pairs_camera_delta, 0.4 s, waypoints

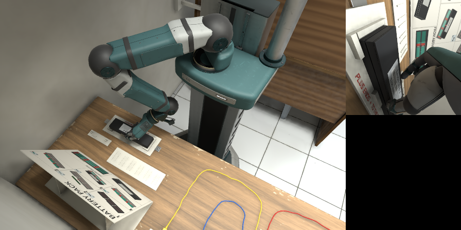R -189 73 1145, -61 9 79, -51 72 -47, 32, tips 15 14 125, 15 78 126, 6 44 69. Base. Camera 1832, -2 -55 -83

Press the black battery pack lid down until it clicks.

position x=-1 y=-3 z=-6 grip=-22 thumb thumb_x=+0 thumb_y=+17 thumb_z=-2 index index_x=+1 index_y=-17 index_z=-2 middle middle_x=+0 middle_y=-1 middle_z=+2 | base forward=+0 left=+0 turn_left=+0.0
